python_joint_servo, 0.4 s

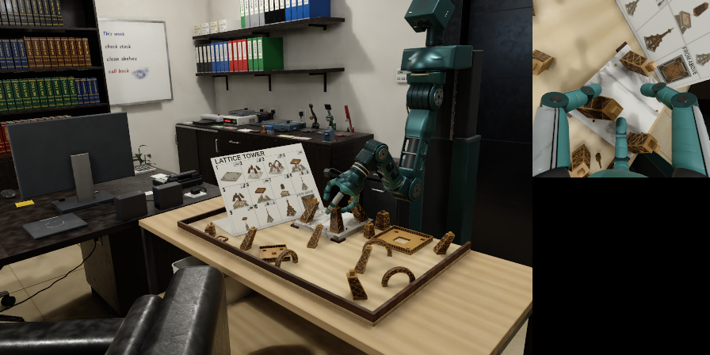R joints 2 10 129 -14 -96 139, 454 -124 111, 6 -58 -81, -95 -29 13, 67, tips 0 -42 152, 36 21 153, -36 21 153. Torso joints 588. Base. Camera 1526 736 594, -64 -72 -26, -74 67 -4
arm.servo_j([0.035, 0.179, 2.249, -0.242, -1.669, 2.429])
arm.gripper.move(0.067)
arm.move_thumb(0.000, -0.042, 0.152)
arm.move_index(0.036, 0.021, 0.153)
arm.move_middle(-0.036, 0.021, 0.153)
torso.move(0.588)
base.move(0.000, 0.000, 0.000)

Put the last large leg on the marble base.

arm.servo_j([0.077, 0.257, 2.426, -0.183, -1.867, 2.302])
arm.move_index(0.036, 0.020, 0.153)
arm.move_middle(-0.036, 0.020, 0.153)
